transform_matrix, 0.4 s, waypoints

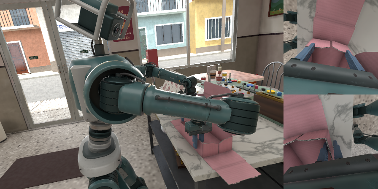R 390 -90 45, -2 1 -100, -100 3 2, 16. L 472 104 84, 0 -2 -100, 100 -3 0, 94. Base. Camera 14 -673 530, 22 93 -30, 96 -26 -11
right matrix: -0.032 -0.999 -0.021 0.390 -0.999 0.031 0.013 -0.090 -0.012 0.021 -1.000 0.045; gripper: 0.016
left matrix: 0.033 0.999 0.004 0.472 0.999 -0.033 -0.021 0.104 -0.021 0.005 -1.000 0.084; gripper: 0.094
base: 0.000 0.000 0.000

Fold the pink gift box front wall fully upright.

right matrix: -0.032 -0.999 -0.021 0.392 -0.999 0.032 0.016 -0.090 -0.015 0.021 -1.000 0.067
left matrix: 0.037 0.999 0.005 0.469 0.999 -0.037 -0.015 0.104 -0.015 0.005 -1.000 0.069; gripper: 0.095
